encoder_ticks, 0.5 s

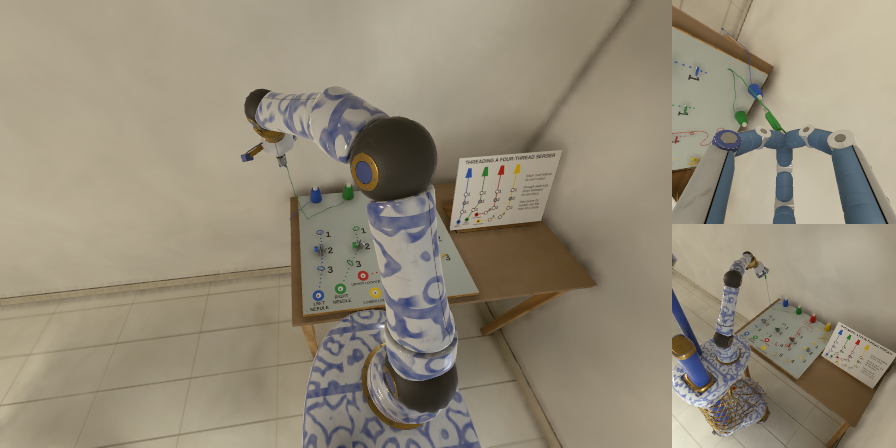R joints -12 27 22 82 -39 44 47, 654 233 1162, 60 1 -80, 80 5 60, 0, tips 0 -6 135, 7 4 135, -6 4 136. Torso joints 578. Base. Head -6 51. Camera 15 142 1596, 62 -7 -78, -11 -99 0
1908,2356,2295,2979,1608,2554,2586,0,0,-6,135,7,4,135,-6,4,136,578,0,0,2048,1974,2633

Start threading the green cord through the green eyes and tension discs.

1980,2341,2337,3070,1606,2511,2502,1,0,1,130,-2,-1,129,4,-3,128,578,0,0,2048,1975,2633
